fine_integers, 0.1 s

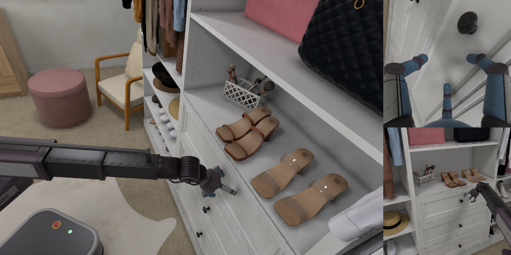R 430 -794 153, 47 -48 -74, 52 -52 67, 85, tips 0 -50 147, 44 25 146, -44 25 147. Camera -138 -801 917, 73 22 -65, 37 -92 10
43001,-79386,15257,22508,9276,3584,8537,0,-5041,14680,4402,2517,14643,-4411,2547,14656

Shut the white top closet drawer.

43299,-79693,15147,22523,9349,3603,8889,0,-5035,14652,4532,2778,14706,-4522,2726,14671
